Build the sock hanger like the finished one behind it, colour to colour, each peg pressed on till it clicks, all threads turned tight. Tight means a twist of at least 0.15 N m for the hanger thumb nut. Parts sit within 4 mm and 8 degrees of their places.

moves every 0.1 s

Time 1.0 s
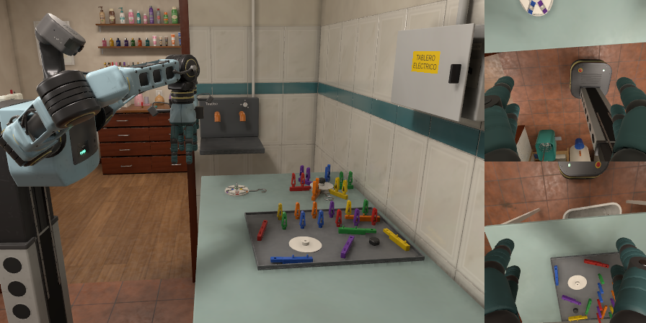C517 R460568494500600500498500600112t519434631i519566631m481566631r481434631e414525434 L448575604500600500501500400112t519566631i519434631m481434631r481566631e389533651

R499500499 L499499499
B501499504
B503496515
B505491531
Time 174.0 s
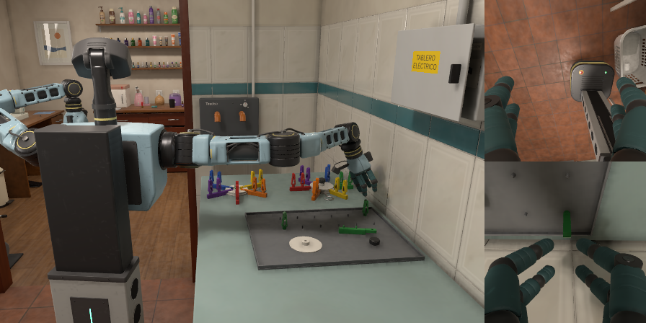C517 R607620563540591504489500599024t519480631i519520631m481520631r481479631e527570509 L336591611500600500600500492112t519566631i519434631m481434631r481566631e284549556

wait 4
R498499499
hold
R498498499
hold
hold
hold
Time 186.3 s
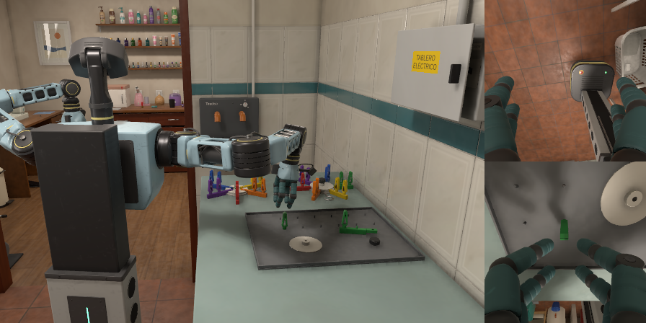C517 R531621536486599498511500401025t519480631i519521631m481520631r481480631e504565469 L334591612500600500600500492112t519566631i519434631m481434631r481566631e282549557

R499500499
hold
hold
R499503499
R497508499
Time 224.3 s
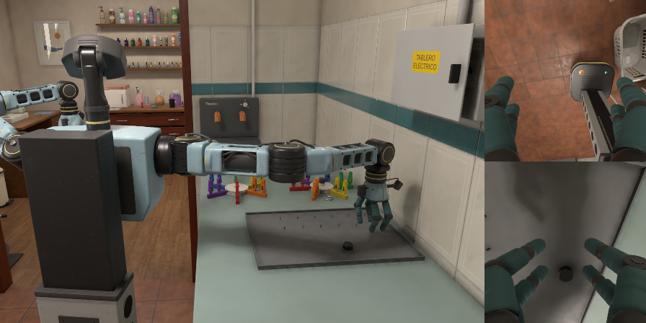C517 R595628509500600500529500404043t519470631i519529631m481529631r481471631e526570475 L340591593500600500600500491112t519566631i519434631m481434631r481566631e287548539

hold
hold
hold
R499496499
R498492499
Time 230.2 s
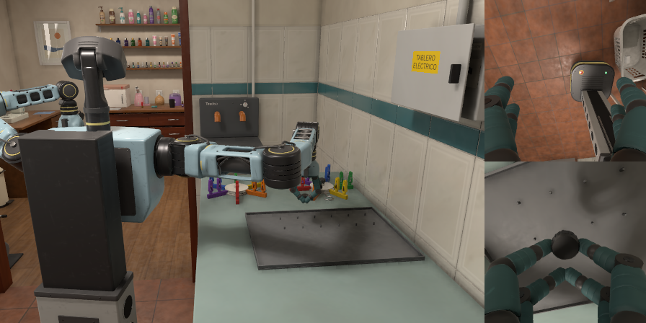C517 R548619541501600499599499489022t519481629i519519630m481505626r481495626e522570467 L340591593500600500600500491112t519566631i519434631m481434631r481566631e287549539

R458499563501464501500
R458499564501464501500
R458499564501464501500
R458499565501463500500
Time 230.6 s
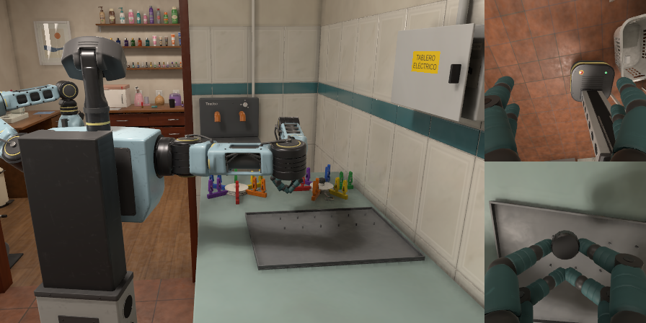C517 R535619562500600499596500529022t519481629i519519630m481505626r481495626e528571484 L340591593500600500600500491112t519566631i519434631m481434631r481566631e287549539

R457499565501463500500
R457499566501463500500
R456499567501464500500
R456499568501464500500e486503573
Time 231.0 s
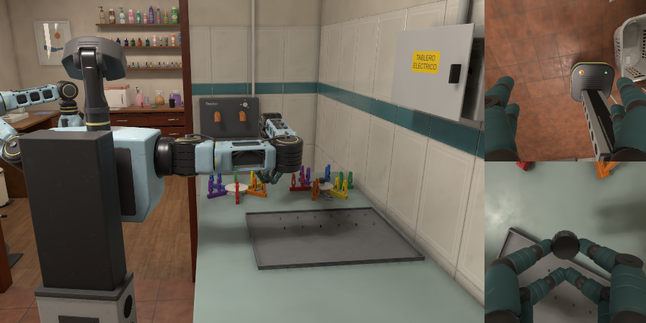C517 R524619582500600500579500562022t519481629i519519630m481505626r481495626e529573506 L340591593500600500600500491112t519566631i519434631m481434631r481566631e287549539

R456499568501463500500e479501573
R456499568501463500500e472499571
R456499568501464500500e465499570
R456498566501465500500e457498567
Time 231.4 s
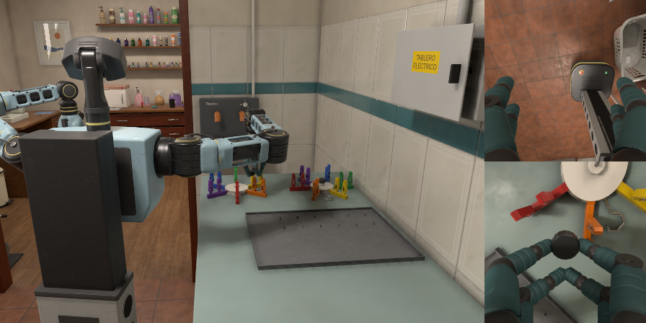C517 R508619608500600499542501591022t519481629i519519630m481505626r481495626e522573530 L340591593500600500600500491112t519566631i519434631m481434631r481566631e287549539

R460498560501468499500e453496560
R465499552501472499500
R474499539501479499500
R482498527502485500500
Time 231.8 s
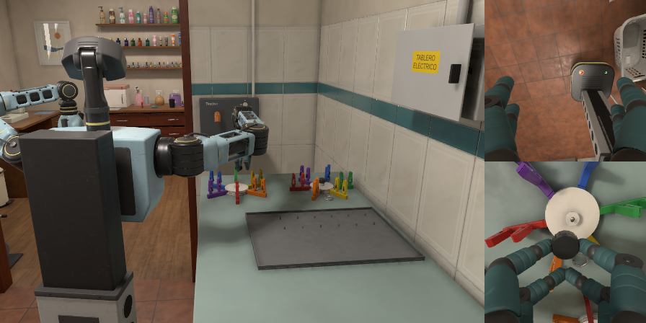C517 R498619625500600499513501599022t519481629i519519630m481505626r481495626e508572548 L339592593500600500600500491112t519566631i519434631m481434631r481566631e287549539

R491499514
hold
Rt500523491i500463479
hold
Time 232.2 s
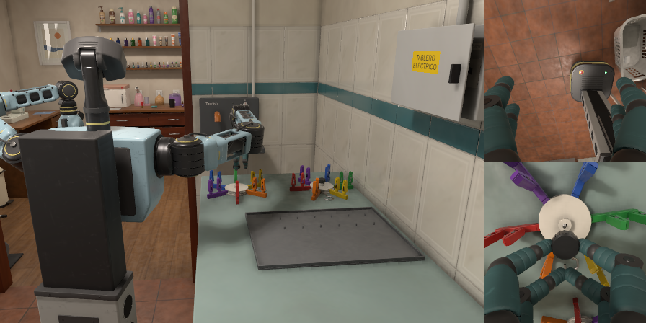C517 R496619627500600500508500600022t519481630i519519630m481505626r481495626e504572551 L340591593500600500600500491112t519566631i519434631m481434631r481566631e287549539

R500499499
hold
R500499499
R500500499
R500503498
R499508498
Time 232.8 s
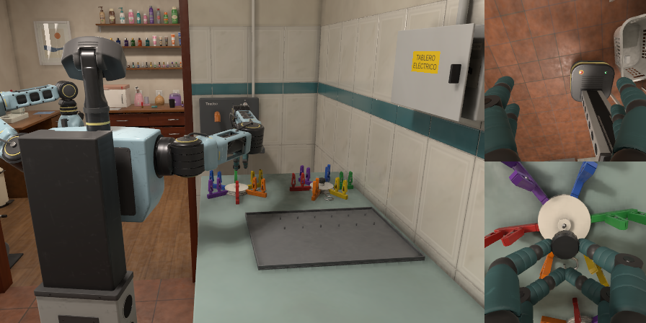C517 R496619628500600500508500600022t519481630i519519630m481505626r481495626e504572551 L340591593500600500600500491112t519566631i519434631m481434631r481566631e287549539

R499516497
R499523497500500499500
R500527498
R500528498
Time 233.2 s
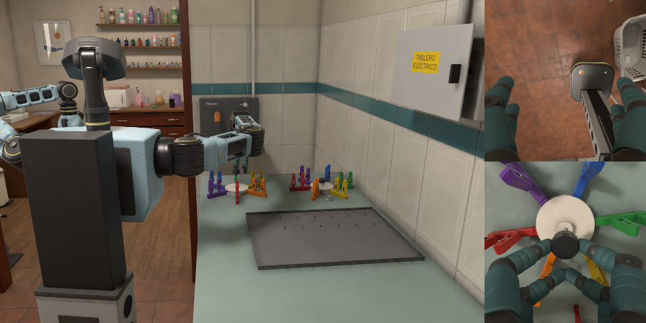C517 R496626627501600500509500600022t519481630i519519630m481505626r481495626e504574551 L340591593500600500600500491112t519566631i519434631m481434631r481566631e287549539

R500523498
R500517498
R500509499
hold
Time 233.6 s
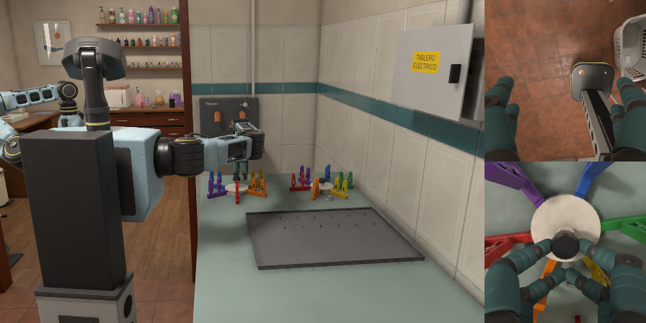C517 R496632627501600500509500600022t519481630i519519630m481505626r481495626e505577550 L340591593500600500600500491112t519566631i519434631m481434631r481566631e287549539

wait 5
R501499498
hold
hold
R500500498
hold
hold
R500499498
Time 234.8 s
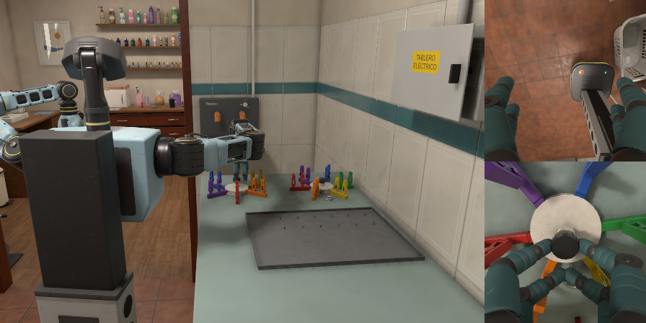C517 R496633627501600500508500600022t519481630i519519630m481505626r481495626e505577550 L340591593500600500600500491112t519566631i519434631m481434631r481566631e287549539

hold
R500500498
R499502498500500501500
R499504498
R499505499
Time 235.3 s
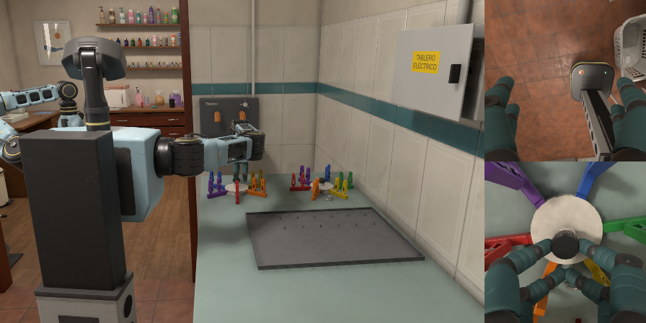C517 R496634627500600500508500600022t519481630i519519630m481505626r481495626e505577550 L340591593500600500600500491112t519566631i519434631m481434631r481566631e287549539

R500505499
R500505499
R500505498
hold
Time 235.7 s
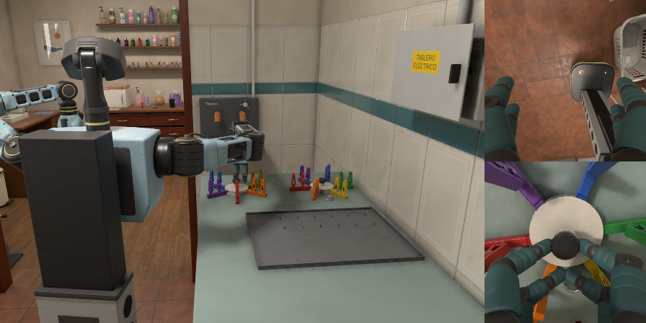C517 R496635627500600500509500600022t518481630i519519630m481505626r481495626e505578550 L339591593500600500600500491112t519566631i519434631m481434631r481566631e287549539

hold
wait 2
R500501499
R500502499500502500500
R500503497500511500500
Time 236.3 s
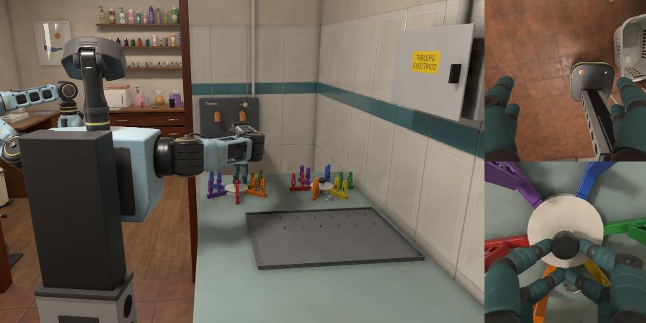C517 R496636627500600500510500600022t518481630i519519630m481505626r481495626e505578550 L339591593500600500600500491112t519566631i519434631m481434631r481566631e287549539

R500504495500524500500
R498504492500543500500
R496504490500558500500
R494503490500568500500
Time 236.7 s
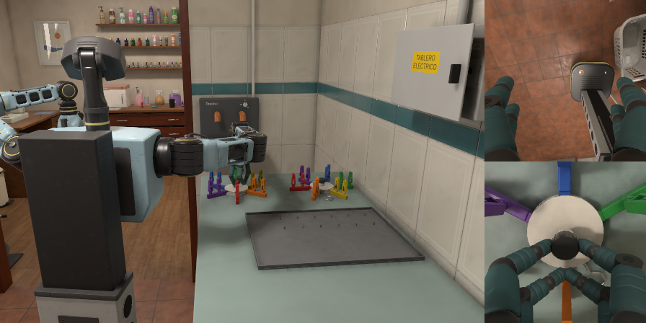C517 R495636624500600501554499584022t518481630i519519630m481505626r481495626e506579549 L339591593500600500600500491112t519566631i519434631m481434631r481566631e287549539

R492503491500572500500
R490503492499574500500
R488503495499575500500
R488503497499575500500
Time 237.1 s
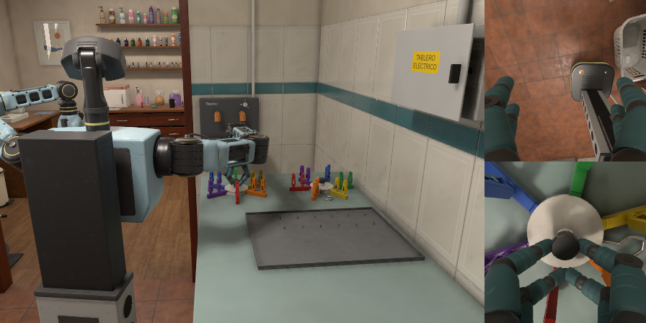C517 R492636622500600501598500517022t518481630i519519630m481505626r481495626e508580547 L339591593500600500600500491112t519566631i519434631m481434631r481566631e287549539

R487503500500575500500
R488504502500574500500
R489504504500574500500
R490504507500574500500
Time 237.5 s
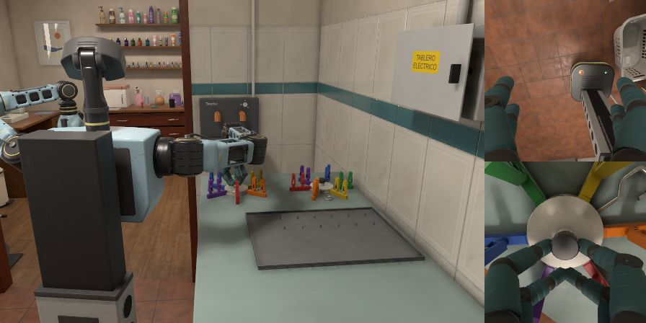C517 R488636623501600501579500439022t518481630i519519630m481505626r481495626e507580548 L339591593500600500600500491112t519566631i519434631m481434631r481566631e287549539

R492503509500575500500
R494503510500575501500
R497503511500575501500
R500503512500575501500
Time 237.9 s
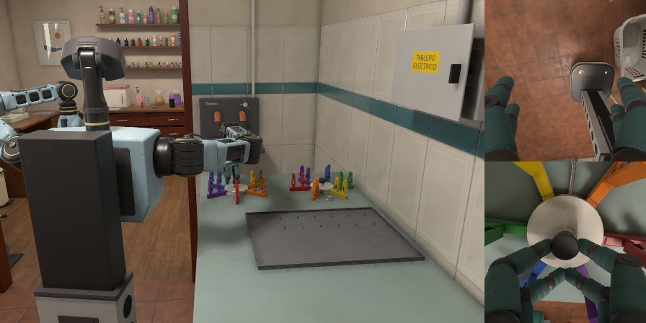C517 R486636627501600500508500400022t518481630i519519630m481505626r481495626e503581551 L339591593500600500600500491112t519566631i519434631m481434631r481566631e287549539

R502504512500575500500
R505504511500575500500
R507504510500574500500
R510503508501574500500
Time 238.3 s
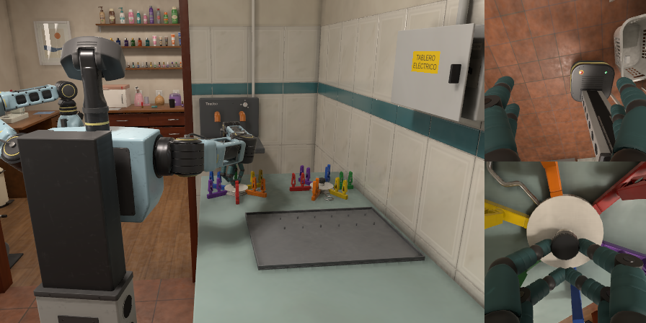C517 R487636631501600499432500427022t518481630i519519630m481505626r481495626e498581555 L339591593500600500600500491112t519566631i519434631m481434631r481566631e287549539

R511503506501574500500
R513503504501575500500
R514503501501575500500
R514504499501575500500
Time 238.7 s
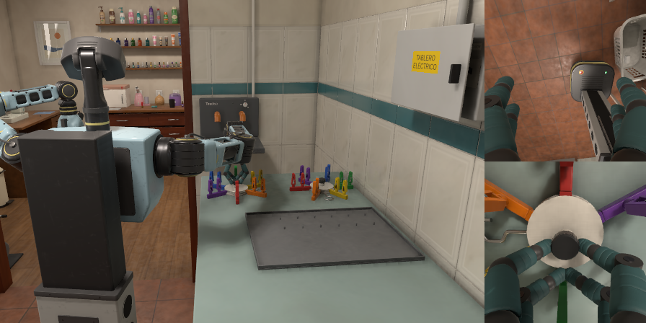C517 R491636632501600499400501501022t518481630i519519630m481505626r481495626e496581556 L339591593500600500600500491112t519566631i519434631m481434631r481566631e287549539

R513504496501575500500
R513503493501575500500
R511503491501573500500e512501494
R509504491500563500500
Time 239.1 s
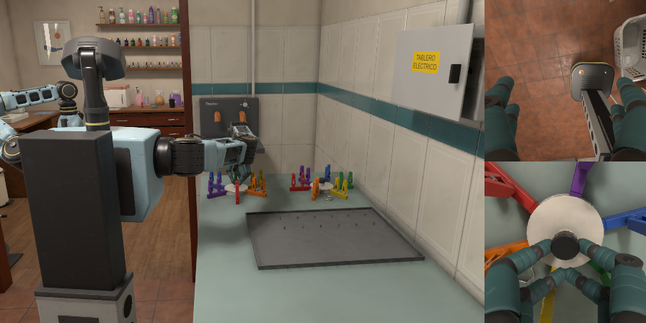C517 R494636630500600500433500574022t518481630i519519630m481505626r481495626e499582554 L339592593500600500600500491112t519566631i519434631m481434631r481566631e287549539

R506504492500550500500
R504504494500531500500
R502504496500516500500
hold
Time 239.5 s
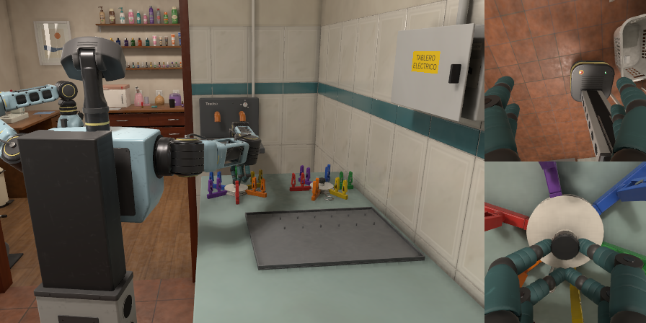C517 R495636629499600500463500593022t518481630i519519630m481505626r481495626e501582553 L339591593500600500600500491112t519566631i519434631m481434631r481566631e287549539

hold
R501503498500501499500
hold
hold
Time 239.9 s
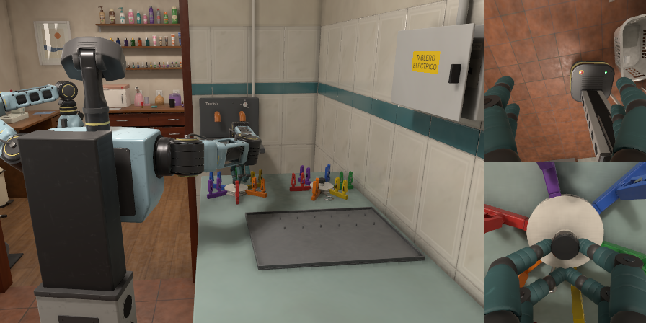C517 R495636629500600500464500593022t518481630i519519630m481505626r481495626e501582552 L339591593500600500600500491112t519566631i519434631m481434631r481566631e287549539

hold
Rt500512496i500480492m500490495r500510495
R501502499t500499500i500499500m500499500r500499500
R501501499500497500500t500498500i500502500m500502500r500498500
R500499500500492500500t500496500i500504500m500504500r500496500
R499499502500477500500t500493500i500507500m500513502r500488502
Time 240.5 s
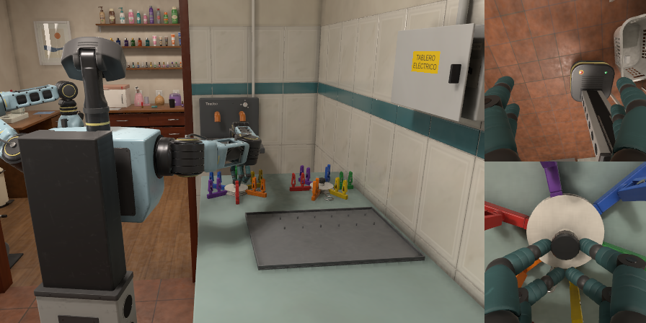C517 R495636629499600500459500591030t518477630i519523631m481508626r481491626e501582552 L339592593500600500600500491112t519566631i519434631m481434631r481566631e287549539

R496498504500461499500t500492500i500508500m500515503r500485503
R493498505500444499500t500497501i500504501m500515504r500486504
R491498505500433500500m500510503r500490503
R490498504500427500500i500499500m500507502r500494502
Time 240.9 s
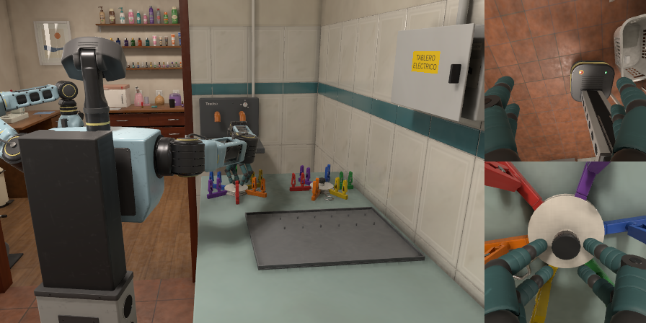C517 R493636631500600500414500551040t518473631i519528631m481524630r481476630e499581554 L339591593500600500600500491112t519566631i519434631m481434631r481566631e287549539

R489499502500424500500r500496501
R488499499500423500500
R488500497500423500500
R488500494500422500500m500501500r500499500
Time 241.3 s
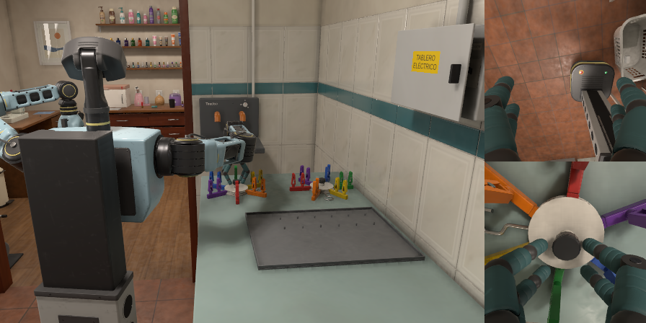C517 R490636632500600500405500467038t518473631i519527631m481527631r481473631e497580555 L340591593500600500600500491112t519566631i519434631m481434631r481566631e287549539

R490499492500423500500
R492499490500423500500
R494499488500423500500
R496500487500422500500
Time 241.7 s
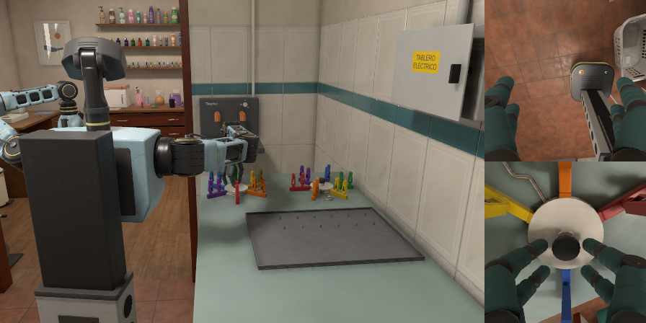C517 R487636629501600500464500407038t518473631i519527631m481527631r481473631e500580553 L339591593500600500600500491112t519566631i519434631m481434631r481566631e287549539

R499500486499422500500
R501500486499423500500
R504499487499423500500
R507499489499423501500
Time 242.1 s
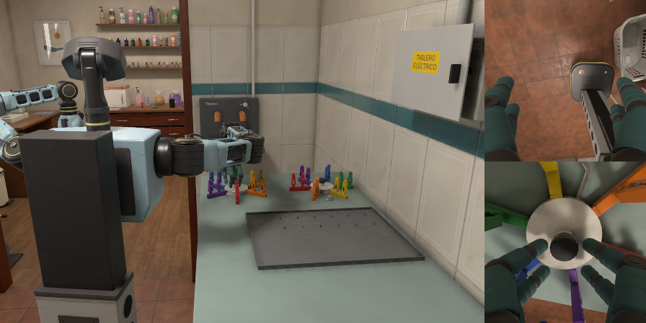C517 R487636625501600500549499413038t518473631i519527631m481527631r481473631e504580550 L339591593500600500600500491112t519566631i519434631m481434631r481566631e287549539

R509499490499423501500
R510500492500423500500
R511500494500423500500
R512500497500423500500
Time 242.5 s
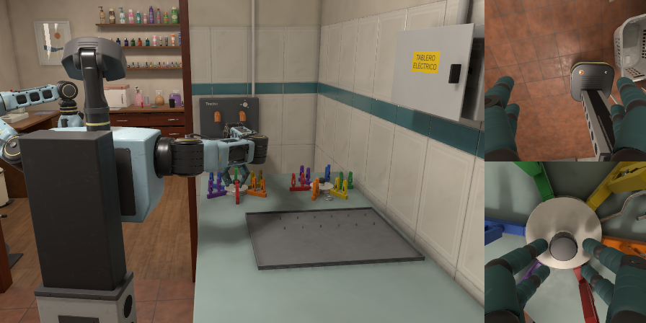C517 R490636623501600500598499481038t518473631i519527631m481527631r481473631e507580548 L340591593500600500600500491112t519566631i519434631m481434631r481566631e287549539

R512499499499423500500
R512499502499422500500
R511499505499422500500
R509499507500423500500
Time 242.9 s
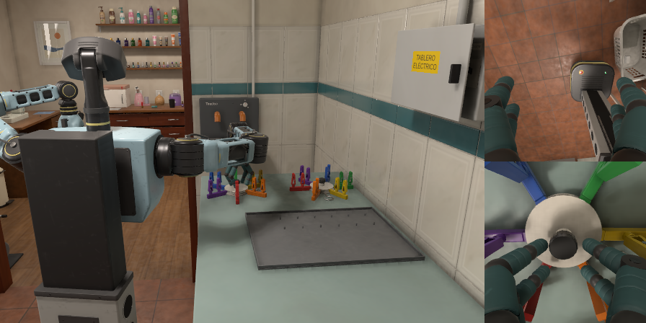C517 R494636624501600500578500563038t518473631i519527631m481527631r481473631e507579548 L340591593500600500600500491112t519566631i519434631m481434631r481566631e287549539

R507499508500427500500
R505499507500439500500
R503500505500453500500
R501500503500471500500
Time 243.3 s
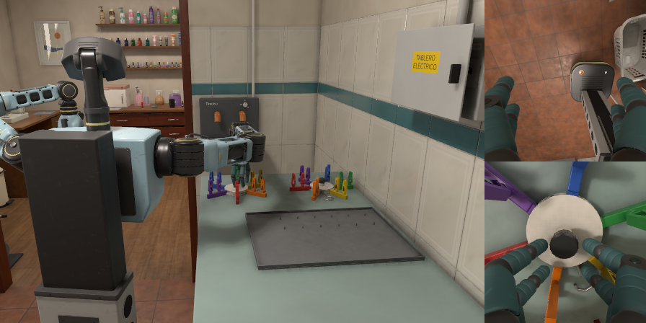C517 R496636626500600500523500597038t518473631i519527631m481527631r481473631e505579550 L340591593500600500600500491112t519566631i519434631m481434631r481566631e287549539

hold
hold
hold
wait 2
R500498498t500503499i500496499m500496499r500504499
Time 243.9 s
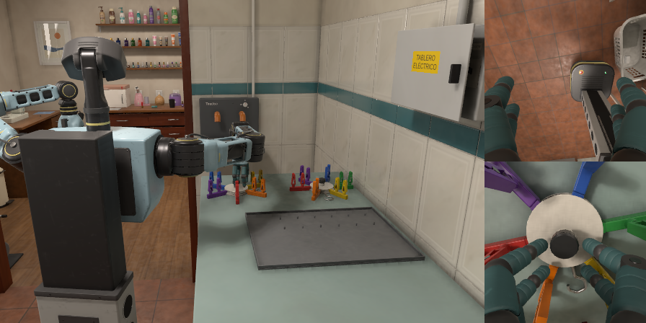C517 R496636627500600500515500599038t518473631i519527631m481527631r481473631e505579550 L340591593500600500600500491112t519566631i519434631m481434631r481566631e287549539

Rt500508498i500488497m500488497r500512497
Rt500510500i500490500m500490500r500510500
Rt500505500i500492499m500492499r500508499
R500499499t500512496i500481493m500483494r500517494
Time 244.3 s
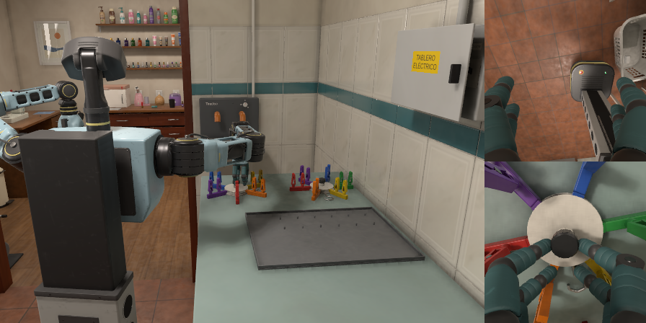C517 R496635626500600500515500599026t518479631i519521631m481518630r481483630e505579550 L340591593500600500600500491112t519566631i519434631m481434631r481566631e287549539

Rt500521490i500468483m500472485r500528485
Rt500521490i500467482m500474485r500526485
Rt500525489i500464480m500480488r500520488
Rm500481489
Rt500524490r500519489
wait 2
R500501499
R500502498500502500500
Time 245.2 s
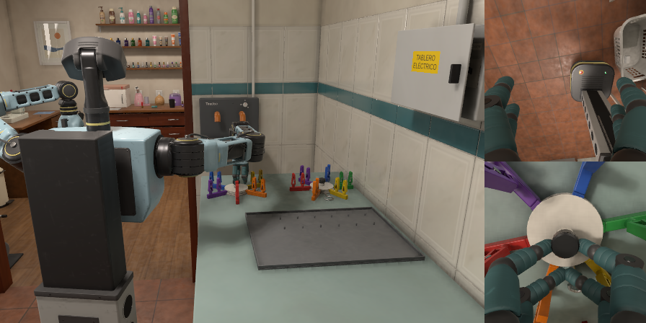C517 R496635627500600500515500599022t518481630i519519630m481505625r481495626e505579550 L340591593500600500600500491112t519566631i519434631m481434631r481566631e287549539

R500503497500512500500
R499504495500524500500
R498504492500542500500
R496503490500557500500
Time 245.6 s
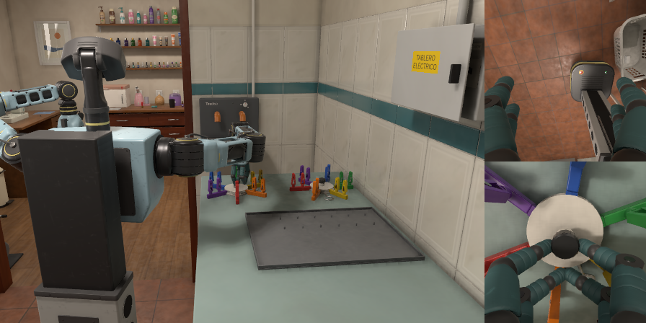C517 R496636626500600500536500593022t518481630i519519630m481505625r481495626e506579549 L339591593500600500600500491112t519566631i519434631m481434631r481566631e287549539

R494503490500567500500
R492503491500572500500
R490503493500574500500
R489503495499574500500
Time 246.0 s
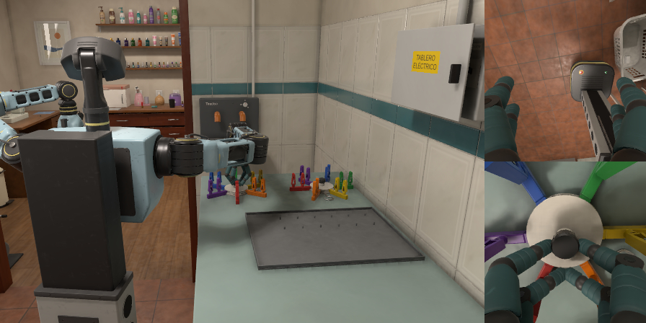C517 R493636623500600501591500542022t518481630i519519630m481505625r481495626e508580547 L339591593500600500600500491112t519566631i519434631m481434631r481566631e287549539

R489503498499574500500e496500503
R489504500500574500500
R489503502500574500500
R490503504500574500500
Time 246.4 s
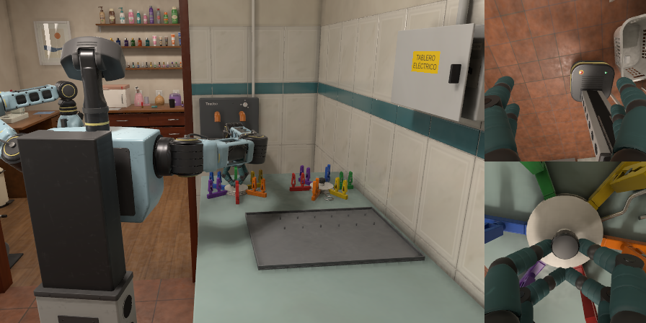C517 R489636623501600500592500462022t518481630i519519630m481505625r481495626e507580548 L339591593500600500600500491112t519566631i519434631m481434631r481566631e287549539

R492503507500574501500
R494503508500574501500
R496503509500574501500
R498504510500574500500
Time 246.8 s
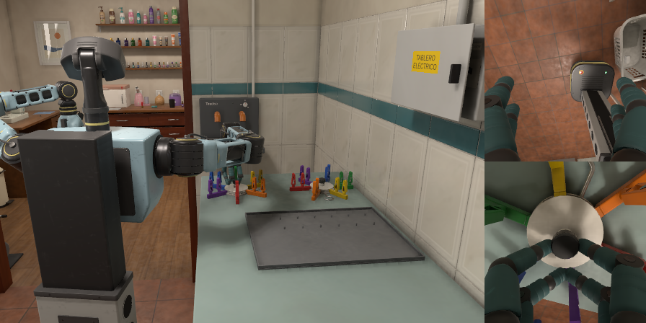C517 R486636626500600500535500406022t518481630i519519630m481505625r481495626e504580551 L339592593500600500600500491112t519566631i519434631m481434631r481566631e287549539

R500504511500574500500
R503503510500574500500
R506503509500574501500
R508503508501574501500
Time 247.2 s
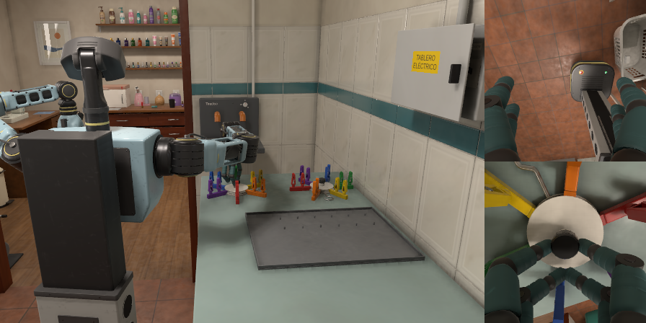C517 R487636630500600500455500411022t518481630i519519630m481505625r481495626e500581554 L339592593500600500600500491112t519566631i519434631m481434631r481566631e287549539

R509503507501574501500
R511503505501574500500
R512504503500574500500
R512504501500574500500
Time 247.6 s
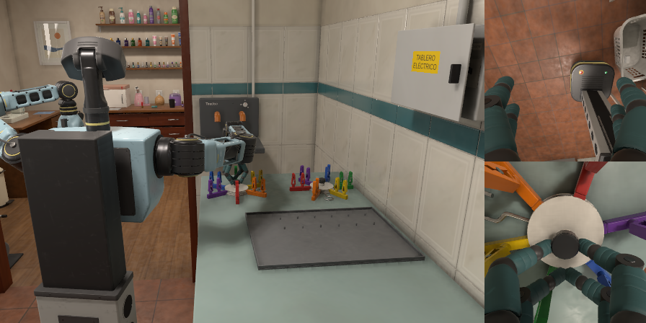C517 R490636632500600500404501473022t518481630i519519630m481505625r481495626e497581555 L339591593500600500600500491112t519566631i519434631m481434631r481566631e287549539

R512504498500574500500
R512503496501574500500
R511503493501574500500
R510503492501572500500
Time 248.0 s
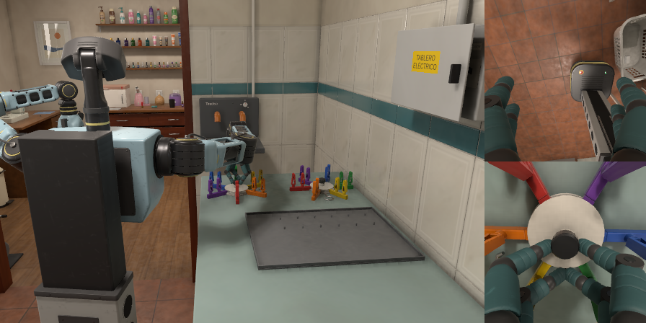C517 R494636631501600500415500552022t518481630i519519630m481505625r481495626e498581555 L339591593500600500600500491112t519566631i519434631m481434631r481566631e287549539

R507503492501562500500
R505504492500549500500
R502504495500531500500
R501504497500517500500
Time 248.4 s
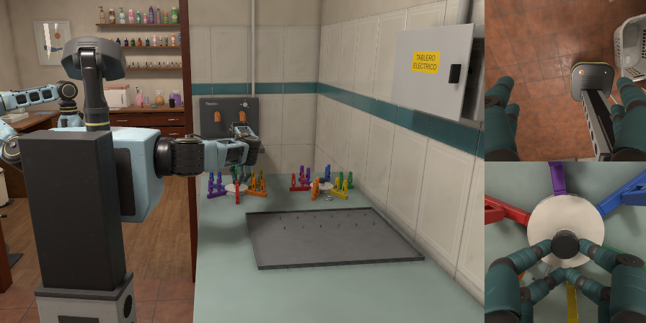C517 R496636629500600500459500591022t518481630i519519630m481505625r481495626e501582553 L340591593500600500600500491112t519566631i519434631m481434631r481566631e287549539

R500503498
hold
hold
Ri499464480
